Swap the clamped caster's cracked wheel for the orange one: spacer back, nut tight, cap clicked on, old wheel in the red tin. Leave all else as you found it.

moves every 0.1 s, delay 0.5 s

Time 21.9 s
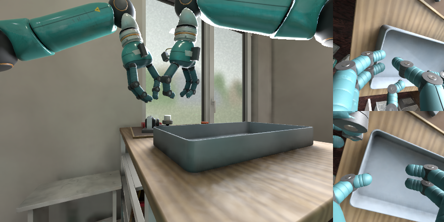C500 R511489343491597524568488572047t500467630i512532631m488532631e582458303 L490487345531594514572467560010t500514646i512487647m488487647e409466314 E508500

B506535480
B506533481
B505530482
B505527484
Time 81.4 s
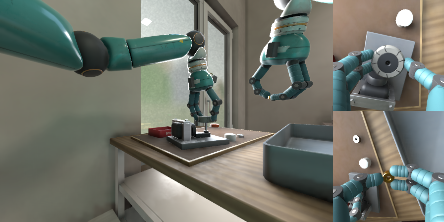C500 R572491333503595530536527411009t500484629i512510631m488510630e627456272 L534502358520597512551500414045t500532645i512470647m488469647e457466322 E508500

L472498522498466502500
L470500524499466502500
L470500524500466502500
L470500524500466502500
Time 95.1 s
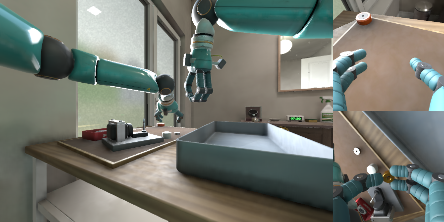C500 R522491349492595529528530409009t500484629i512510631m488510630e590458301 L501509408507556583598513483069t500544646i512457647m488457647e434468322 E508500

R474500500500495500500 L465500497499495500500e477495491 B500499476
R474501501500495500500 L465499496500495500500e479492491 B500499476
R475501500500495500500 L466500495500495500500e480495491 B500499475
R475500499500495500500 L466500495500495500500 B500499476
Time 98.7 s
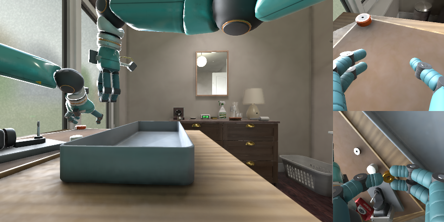C500 R456491345480595523564530430009t500484629i512510631m488510630e533454300 L413509389472556578596514525069t500544646i512457647m488457647e381460289 E508500

L471502529499499500500
L466502534
L465502536499499499500
L464503536
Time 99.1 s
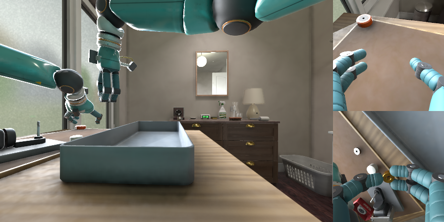C500 R456491345480595523564530430009t500484629i512510631m488510630e533454300 L411509391471555578596514525069t500544646i512457647m488457647e381460289 E508500

L465503536
L466503534500499500500
L470503530
L477502524
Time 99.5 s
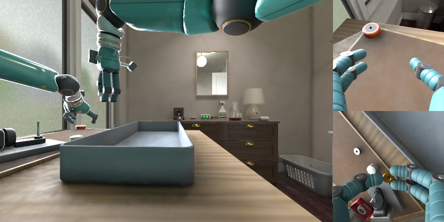C500 R456491345480595523564530430009t500484629i512510631m488510630e533454300 L397510404471556577595514526069t500544646i512457647m488457647e383462292 E508500

L484501516500500500500
L492500508
L497500503
hold
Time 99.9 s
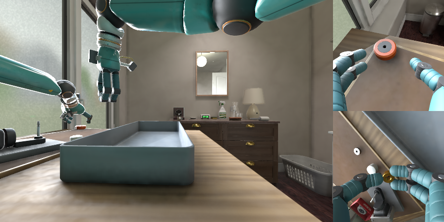C500 R456491345480595523564530430009t500484629i512510631m488510630e533454300 L382511418470557576595513527069t500544646i512457647m488457647e390466300 E508500

hold
L502505507499499500500
L503510514
L504514513
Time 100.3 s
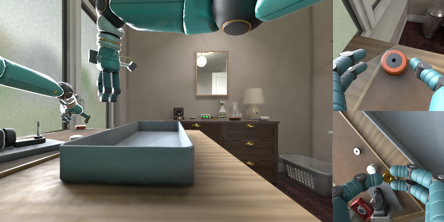C500 R456491345480595523564530430009t500484629i512510631m488510630e533454300 L376511424470557576595513527069t500544646i512457647m488457647e396470305 E508500

L501515507
L500510502
hold
L500500500
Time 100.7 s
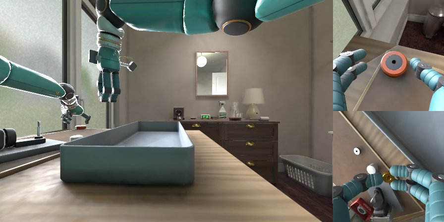C500 R456491345480595523564530430009t500484629i512510631m488510630e533454300 L376512426469558576595514528069t500544646i512457647m488457647e398471307 E508500

hold
Lt500496500i500504500m500504500
L500502500t500488500i500512500m500512500
L500503500i500512500m500512500
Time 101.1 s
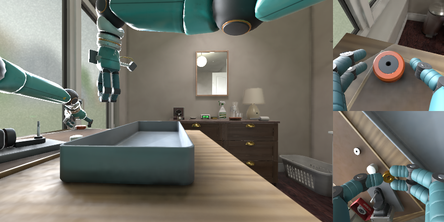C500 R456491345480595523564530430009t500484629i512510631m488510630e533454300 L377517429469558576595514528069t500544646i512457647m488457647e405475311 E508500

Lt500498500i500501500m500501500
Lt500494498i500504499m500504499
Lt500489497i500507498m500508498
Lt500485497i500512498m500512498
Lt500488498
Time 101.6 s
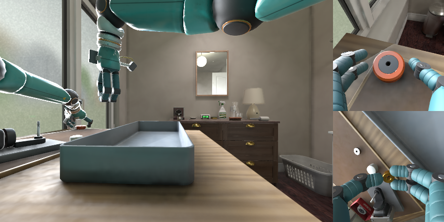C500 R456491345480595523564530430009t500484629i512510631m488510630e533454300 L377517429469557576595514528061t500539646i512461647m488461647e405475311 E508500

L500500500t500489498i500506499m500514498
Lt500489497i500504499m500516497
Lt500489498i500503500m500517497
Lt500491498i500501500m500514498
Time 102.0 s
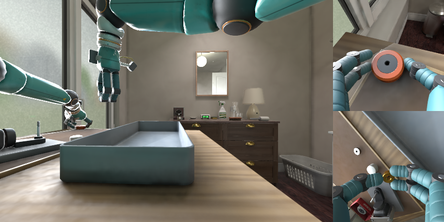C500 R456491345480595523564530430009t500484629i512510631m488510630e533454300 L377518429469557576595514528047t500532645i512469646m488466646e405476311 E508500

Lt500492499i500499501m500513499
L501496499t500494499i500497501m500511499
L502492497t500496499i500496501m500510498
L504491493t500497500i500495501m500509499
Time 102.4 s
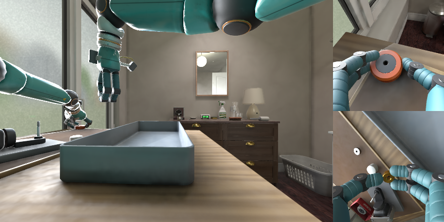C500 R456491345480595523564530430009t500484629i512510631m488510630e533454300 L377518429469557576595514528040t500529645i512479644m488465647e405476311 E508500

L509493488501501500500t500498500i500496501m500508499e480486488
L516495481e475483482
L522497474500502500500t500495499i500499500m500509499
L526497470t500494499
L529498467500502500500i500501500
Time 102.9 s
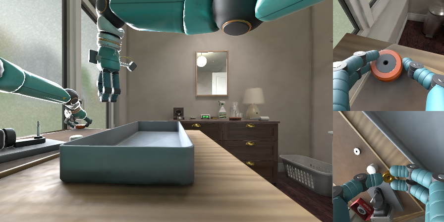C500 R456491345480595523564530430009t500484629i512510631m488510630e533454300 L377516428469557576595514528041t500530645i512477645m488465647e404474311 E508500

L531498466500503500500
L530498466
L530498466500502499500
L530498466500503499500t500496499i500499500m500507499
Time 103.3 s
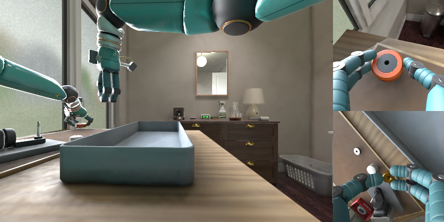C500 R456492345480595523564530430009t500484629i512510631m488510630e533454300 L384514421470557577595514527044t500532646i512474646m488467647e394468303 E508500

L528498467i500498500m500506499
L527498470499502500500t500497499
L522499476t500496499i500499500m500507498
L515500483500501500500t500493498i500502499m500509498
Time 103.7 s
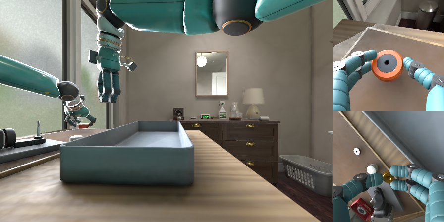C500 R456492345480595523564530430009t500484629i512510631m488510630e533454300 L397514406473557578596514524044t500531646i512474646m488467647e385464295 E508500

L508500492500501500500t500489498i500505499m500511498
L503500498t500487497i500506499m500513498
Lm500513497
L500500500t500491498i500502500m500512498
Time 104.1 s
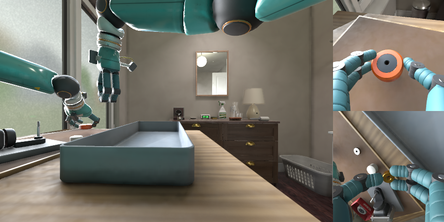C500 R456492345480595523564530430009t500484629i512510631m488510630e533454300 L409513392476557578597513521045t500532646i512473646m488467647e381462289 E508500

Lt500495499i500497501m500510498
R501500500 L501500501t500497500i500496501m500509499
R502500501 L503500501t500498500i500495501m500508499 B500500502
R503500501500501500500 L504500502500501500500m500507499 B500500503
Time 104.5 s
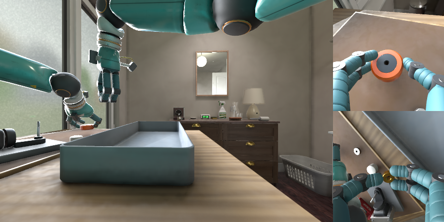C500 R456492345480595523564530430009t500484629i512510631m488510630e533454300 L414513388476557579597513520042t500530645i512477645m488466647e380461288 E508500

R504500501 L505499503t500497499i500497500 B500500504
R505500502500501500500 L507499503500501500500t500497499m500506499e504499505 B500500505
R507500502500502500500 L509500503t500496499i500499500m500508499e505499506 B500500507
R508500502 L510500504500502500500t500492498i500503499m500510498e505499506 B500500508
R509500502500502500500 L511500505t500488497i500506499m500513497 B500500509
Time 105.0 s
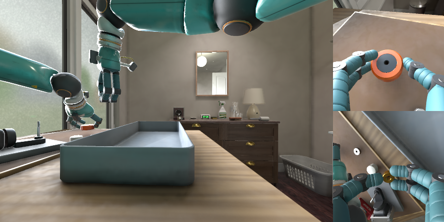C500 R457492345480595523564530430009t500484629i512510631m488510630e534454300 L414513388477557579597513519043t500531646i512475646m488466647e381461288 E508500

R509499503500502500500 L512500505500502500500t500487497i500506499m500514497 B500500510
R511501503500502500500 L514500505500502500500t500489497 B500500511
R512500503500502500500 L516500506500503500500t500492499i500501500m500512498 B500500512
R513500503500503500500 L517500507500503500500t500494499i500498500m500510498 B500500512
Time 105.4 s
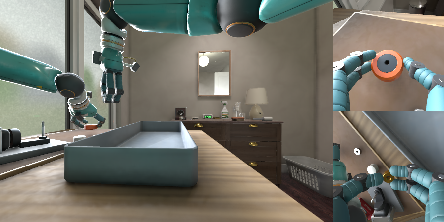C500 R459491345481595524563531428009t500484629i512510631m488510630e536455301 L417513390478557579597513518045t500532646i512472646m488467647e382461290 E508500

R513500503500503500500 L518500507500503500500t500496500i500496501m500509499 B500500514
R515500503500503500500 L520499507500503500500t500497500i500496501m500508499 B500500515
R516500504500503500500 L521500507500503500500i500496501m500507499 B500500516
R517500504499503500500 L522500507500503500500t500497499m500506499 B500500517
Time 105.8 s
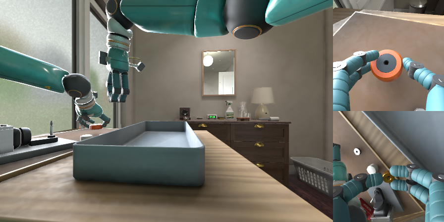C500 R463492347482595524561530427009t500484629i512510631m488510630e539455302 L422513392480557579598513515041t500530645i512478645m488466647e385462293 E508500

R517500503499504500500 L523500507500504500500i500498500 B500500518
R518499503500504500500 L525500507500504500500 B500500518
R519500503500504500500 L526500508500504500500t500493499i500501500m500508499 B500500519
R521500503500504500500 L527500508500504500500t500490498i500504499m500511498e515501512 B500500520
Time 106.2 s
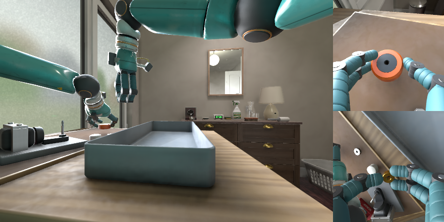C500 R469491348482595525557531424009t500484629i512510631m488510630e545456304 L431513395484557580599513510043t500532646i512475646m488467647e388463298 E508500

R521500502500504500500 L528500507500504500500t500487497i500507499m500513497e516500512 B500500521
R521500502500504500500 L529499506501504500500t500490497i500504499m500512497 B500500521
R522500502500504500500e520498500 L530500506500504500500t500493498i500501500m500510498 B500500522
R523500502500505500500 L530500506500505500500t500496499i500497500m500509498 B500500523
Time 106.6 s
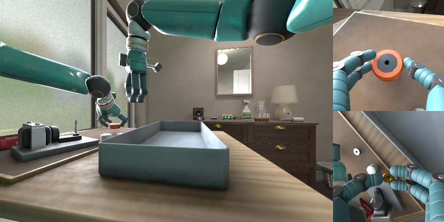C500 R477491349484595526553530421009t500484629i512510631m488510630e551456305 L441513399488558581599513505045t500532646i512473646m488467647e394465303 E508500

R523500501500505499500 L531500506500505500500t500497500i500496501m500508499 B500500523
R524500501500505499500 L532500505500505500500t500498500i500496501 B500500523
R524499501500504500500 L533499505500505500500t500495499i500499500m500510498 B500500524
R525500500499504500500 L534500504500505500500t500493499 B500500524
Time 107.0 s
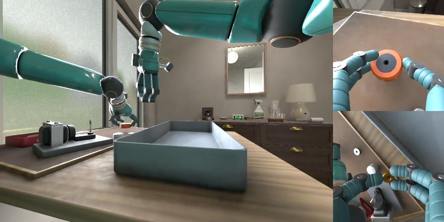C500 R486491351485595527548530418009t500484629i512510631m488510630e560457306 L453513402493557582599513499041t500530645i512478645m488466647e401466308 E508500

R525501499499505500500 L534500504500505499500 B500500524
R525500499500505500500 L534500503500505499500i500501500 B500500525
R524500499500505500500 L534499502500505500500e523499508 B500500525
R525500498500505500500 L534500502500505500500 B500500525
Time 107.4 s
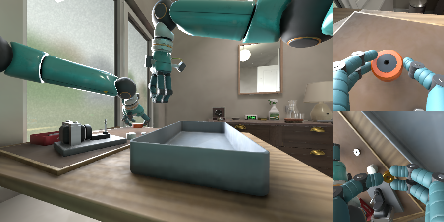C500 R496491351488595528542530415009t500484629i512510631m488510630e568457305 L467513405499557582599514492044t500531646i512474646m488466647e409468313 E508500

R525500497500505500500 L534500501500505500500t500495499i500499500m500508499 B500500525
R525500497500505500500 L535500500500505500500 B500500525
R525500497500505500500 L535499500501505500500t500496499i500498500m500507499 B500500525
R525500497500505500500 L534500499500505500500 B500500525
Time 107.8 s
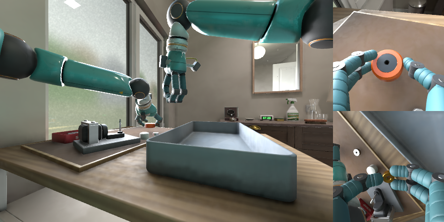C500 R507491351489595528536530412009t500484629i512510631m488510630e577458304 L482513407505558582598513485043t500531646i512475646m488467647e418470318 E508500

R524500496500505500500 L534500498500505500500t500495499m500509498 B500500524
R524500495500505500500e520498491 L534500498500505500500t500492498i500502500m500510498 B500500524
R524500495500505500500 L534500497500505500500t500491498i500504500m500511498 B499500524
R523499495500505500500 L533500497500505500500t500490498m500511498 B499500524
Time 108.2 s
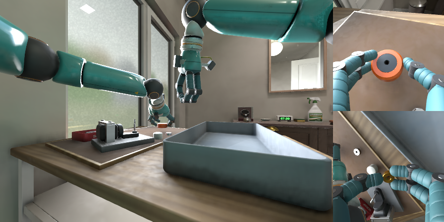C500 R518492350491595529529530409009t500484629i512510631m488510630e587459302 L497513408511558581596513477043t500531646i512475646m488467647e429470321 E508500

R522499494499505500500 L532500496500505500500t500491498i500502500 B500500523
R522500494499505500500 L531501496500504500500t500493499i500499500m500509499 B500500523
R522501494500504499500 L531500496500504500500t500495499i500497500m500508499e523499498 B500500523
R521500494500504499500 L529499494500505500500t500497500m500507499e521498498 B500500522
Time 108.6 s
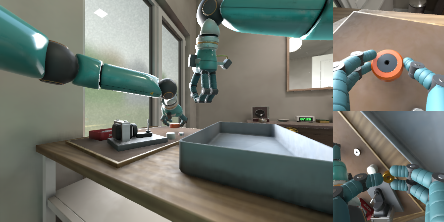C500 R529491349494595530522531407009t500484629i512510631m488510630e595459299 L512513407517557580595513470044t500531646i512474646m488467647e439471322 E508500

R520500494500504500500 L528499494500504499500i500497501e522499498 B500500521
R520500494500504500500 L528501494500504499500m500507499 B500500520
R519500493500504500500 L527501494500504500500t500496499i500499500m500508499 B500500520
R517500493500504500500 L526500494500504500500m500507499 B500500519
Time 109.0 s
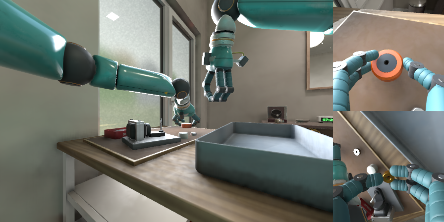C500 R539491346496595530515530406009t500484629i512510631m488510630e603459294 L527513406523558579592513464042t500531646i512477646m488466647e450472322 E508500

R517500493500504500500 L525500494500504500500 B500500518
R517500493500504500500 L523500494500504500500t500495499m500507499 B500500517
R515500494500503500500 L522500494500503500500t500493498i500502499m500509498 B500500517
R514500494500503500500 L521500494500503500500t500492498i500502500m500510498 B500500516
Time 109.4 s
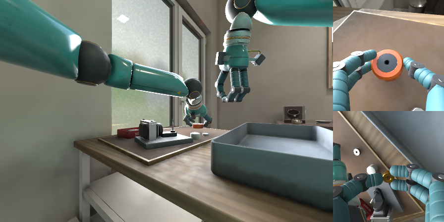C500 R548491344498595530510530405009t500484629i512510631m488510630e610459290 L539513404528557577590513458045t500532646i512473646m488467647e459472321 E508500

R513500494500503500500 L519500494500503500500i500502500 B500500515
R512500494500503500500 L518500494500503500500m500511498 B500500514
R511500495 L516500494m500510498 B500500512
R511500495499502500500 L515500494500502500500t500494499m500509498 B500500511
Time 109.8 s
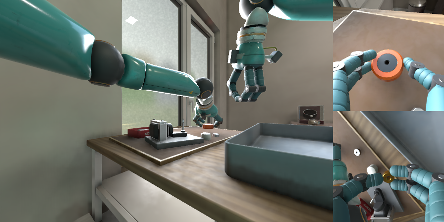C500 R555491341500595531504531405009t500484629i512510631m488510630e615459285 L550513401532557575587513452044t500532646i512473646m488467647e468473319 E508500

R510500495499502500500 L514500495500502500500t500495499i500499500 B500500511
R508500496500502500500 L512500496500502500500m500508498 B500500510
R507500496500502500500 L511500496500502500500t500496499i500498500m500508499 B500500508
R506500497 L509499497t500495499i500499500m500509499 B500500507
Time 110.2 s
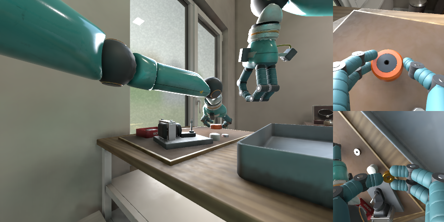C500 R561491338501595531500531405009t500484629i512510631m488510630e620459281 L559513399536558574585513449043t500531646i512475646m488467647e475473317 E508500

R506500497500501500500 L508500497500501500500t500493499i500501500m500510499 B500500506
R505500498 L506500498t500490498i500503500m500512498 B500500505
R503500498500501500500 L505500498500501500500 B500500504
Lt500492498m500511498
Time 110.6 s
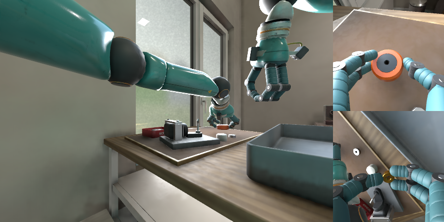C500 R566491336502595530497530405009t500484629i512510631m488510630e622459278 L565513397538558573583513446043t500531646i512475646m488467647e481474315 E508500

R501500499 L501500500t500494499i500499500m500509498
Lt500496499i500497500m500508498
Lt500497500m500507499
Lt500498499i500497500
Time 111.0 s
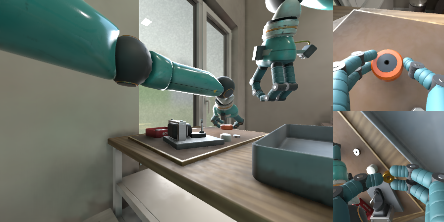C500 R568491335502595530495530405009t500484629i512510631m488510630e624459276 L569513396539558572582513445043t500531646i512475646m488467647e484474313 E508500

Lt500495499i500499500m500509499
Lt500492498i500502500m500510498
Lt500488497i500505499m500512497
Lt500487497i500505499m500513497
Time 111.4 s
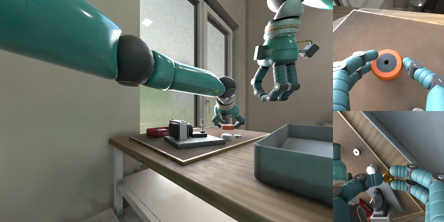C500 R569491334503595530495530405009t500484629i512510631m488510630e625459275 L570513395539558572582513444043t500531646i512476646m488466647e485474313 E508500

Lt500489498m500512498
Lt500492498i500500501m500511498
Lt500495499i500498500m500510498
L498497498500501500500t500497500i500496501m500509499
L494493494499504501500t500498500m500508499
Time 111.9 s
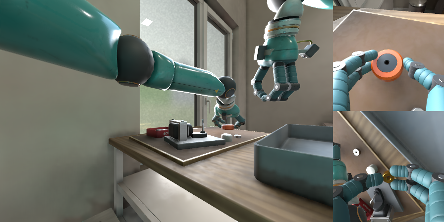C500 R569491334503595530495530405009t500484629i512510631m488510630e625459275 L570513395539558572582513444042t500531645i512476645m488467647e485474313 E508500

L489488490499507501500i500497501m500507499
L485483485498510501500
L483480482498512502500t500496499
L481480480498513502500t500495499m500508499
L480482479499514501500
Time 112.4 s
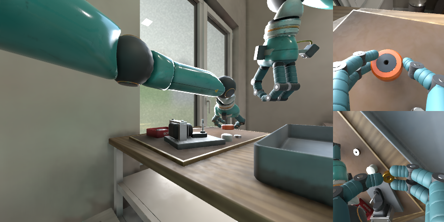C500 R569491334503595530495530405009t500484629i512510631m488510630e624459275 L569513395540558571582513444042t500531646i512476645m488466647e484474313 E508500

L479483479499514500500t500494499
L478486478499514500500
L478489477500514500500t500495499
L478491476500514499500
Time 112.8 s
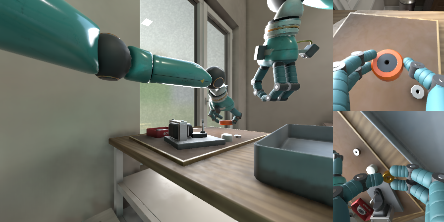C500 R569491334503595530495530405009t500484629i512510631m488510630e625459275 L564506389548560564573513433044t500532646i512474646m488467647e469469319 E508500

L477493476500514498500m500507499
L477495477501514498500t500496499
L479497478501513498500
L483498481501510498500
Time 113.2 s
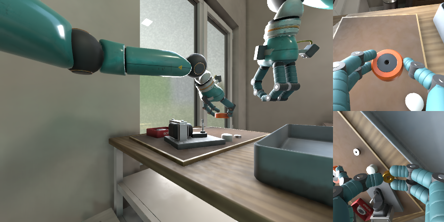C500 R569491334503595530495530405009t500484629i512510631m488510630e625459275 L555499379559561553558513420044t500531646i512474646m488467647e452465322 E508500

L487499486501507498500t500495499m500508498
L492498492501505499500t500494499i500501499m500509498
L496500497
Lt500493499
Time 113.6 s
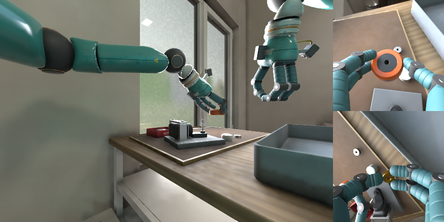C500 R569491334503595530495530405009t500484629i512510631m488510630e625459275 L546496368570560540541513410044t500532646i512474646m488467647e435465322 E508500

Li500501500
Lt500492498m500510498
L497500499m500509498
L491500497t500493498e490496497
